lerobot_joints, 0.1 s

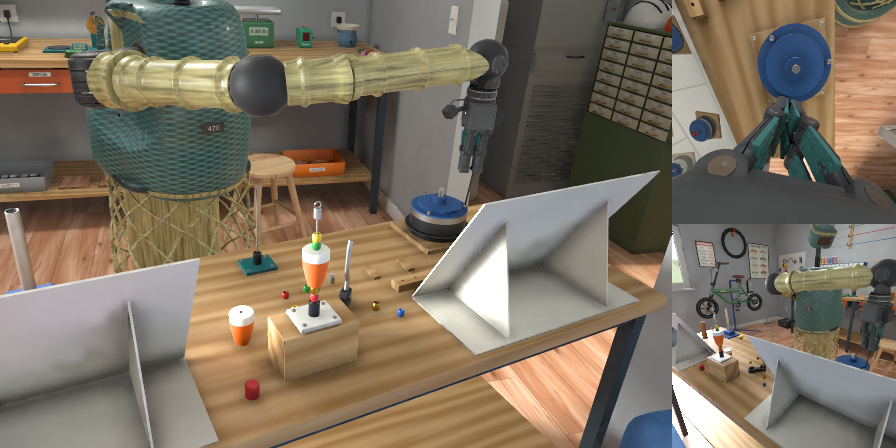R joints 98 -14 93 63 96 94 -157, 701 399 182, 0 0 -100, -81 58 0, 3. Torso joints 555. Camera 1502 -578 613, -72 54 -44, 58 81 5
{"j1.pos": 98.0, "j2.pos": -13.9, "j3.pos": 92.8, "j4.pos": 63.2, "j5.pos": 96.4, "j6.pos": 94.1, "j7.pos": -157.1, "grip.pos": 3, "t1.pos": 555.0}

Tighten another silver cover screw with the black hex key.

{"j1.pos": 97.9, "j2.pos": -14.0, "j3.pos": 92.8, "j4.pos": 63.0, "j5.pos": 96.4, "j6.pos": 94.2, "j7.pos": -157.1, "grip.pos": 0, "t1.pos": 554.9}
